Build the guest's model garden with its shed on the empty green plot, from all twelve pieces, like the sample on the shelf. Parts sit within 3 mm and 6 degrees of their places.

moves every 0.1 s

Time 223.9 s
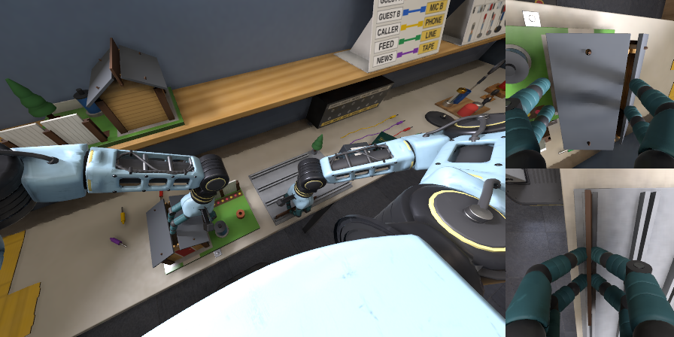C554 R540647311500600500456500590000t519492630i519506631m481507631r481492631e605555302 L453627291456587479421451463088t518552631i519448631m481448631r481552631e419541271 E474554

R487477499500491500500 L476467486505500491500
R473480498500485500500 L459467477506500488500
R460483497500480500500 L449470471505500487500e435475441
R451484494500478500500 L445474468505499487500e437481429
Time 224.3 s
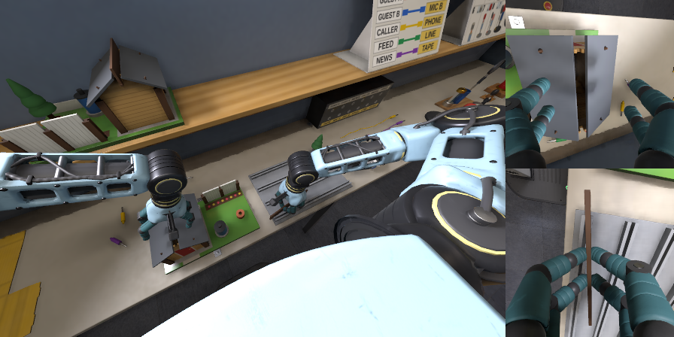C554 R530641311500600500440500580000t519492630i519506631m481507631r481492631e601555307 L439616284469594486415466460088t518552631i519448631m481448631r481552631e401532258 E474554

R448484491500477501500 L445478467505499487500e442491419
R446483488500477501500 L444481466505499488500e450501411
R446481486500476501500 L443484466505500489500
R445479483500476501500 L443487466505500489500
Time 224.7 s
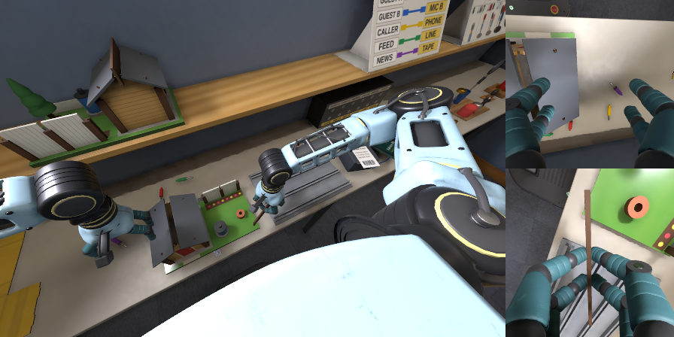C554 R511635307500600500420500560000t519492630i519506631m481507631r481492631e584554320 L420609273484598493411482458088t518552631i519448631m481448631r481552631e382531227 E474554

R446478482500477501500 L443489465505500490500e483539401
R447477481500477501500 L445490462504500490500
R448476481500477501500 L449490460504500491500
R448476481500477501500 L461492464503500493500
